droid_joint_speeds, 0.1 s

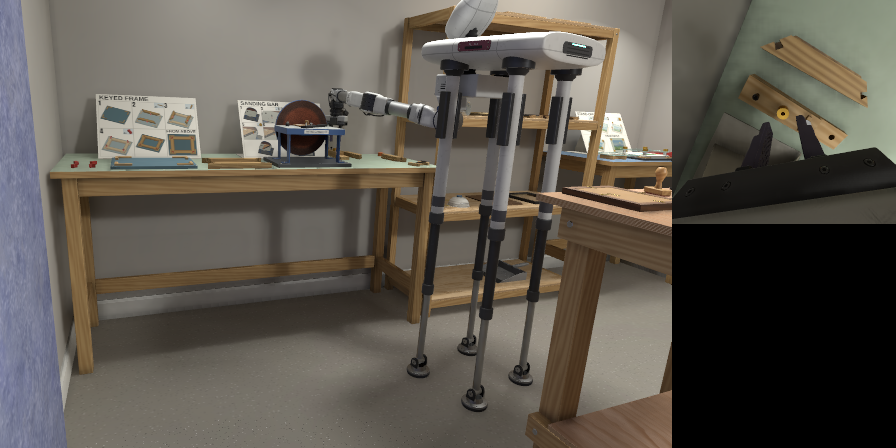R joints -27 99 94 44 81 94 42, 925 55 909, 0 0 -100, -86 -51 0, 34. Torso joints 567. Base. Camera -1113 1621 1111, 76 -60 -25, -61 -79 5

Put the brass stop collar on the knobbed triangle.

[0.00, -0.03, 0.01, 0.02, 0.01, -0.03, -0.02, 0.69, -0.001, 0.000, 0.000, 0.00]
